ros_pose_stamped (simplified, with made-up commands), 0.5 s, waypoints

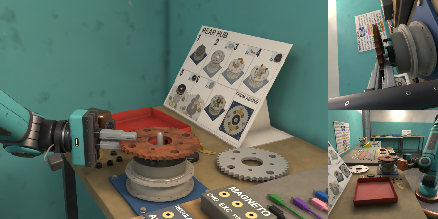R 481 205 109, 83 -56 -1, 0 0 -100, 7. Base. Camera 180 -513 438, 44 84 -32, 89 -46 0
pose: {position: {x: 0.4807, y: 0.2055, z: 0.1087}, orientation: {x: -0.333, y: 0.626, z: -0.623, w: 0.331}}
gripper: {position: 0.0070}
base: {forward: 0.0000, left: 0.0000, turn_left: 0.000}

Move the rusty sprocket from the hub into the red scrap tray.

pose: {position: {x: 0.4750, y: 0.1976, z: 0.1080}, orientation: {x: -0.331, y: 0.622, z: -0.627, w: 0.333}}
gripper: {position: 0.0000}
base: {forward: -0.0001, left: -0.0001, turn_left: 0.000}
